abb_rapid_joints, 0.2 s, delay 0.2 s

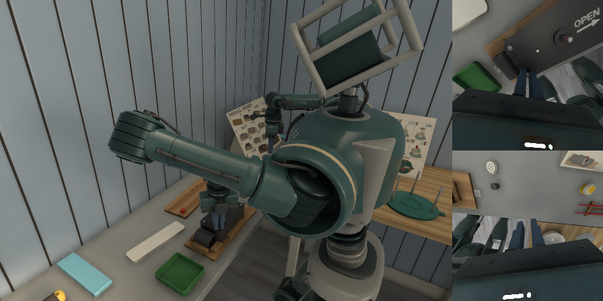R joints 78 80 -74 131 -88 95 30, 327 -315 1027, 0 0 -100, 34 -94 0, 15. L joints 111 25 -129 128 -93 55 54, 313 100 928, 0 0 -100, -69 -72 0, 7. Torso joints 445. Base. Camera -48 632 1494, 48 -76 -43, -84 -54 1
T_ROB_R: MoveAbsJ [78.5,80.4,-74.3,130.5,-88.4,94.6,30.2], vmax, fine, tool0;
T_ROB_R: g_MoveTo 14.8;
T_ROB_L: MoveAbsJ [110.6,25.1,-129.4,127.9,-93.4,54.8,53.7], vmax, fine, tool0;
T_ROB_L: g_MoveTo 7.4;
Set_torso [445.3];
Set_base [0.0,0.0,0.0];

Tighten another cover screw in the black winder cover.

T_ROB_R: MoveAbsJ [78.5,80.4,-74.3,130.6,-88.4,94.6,30.3], vmax, fine, tool0;
T_ROB_L: MoveAbsJ [109.6,25.9,-128.4,128.0,-93.7,56.0,2.0], vmax, fine, tool0;
T_ROB_L: g_MoveTo 0.4;
Set_base [0.0,0.1,0.0];
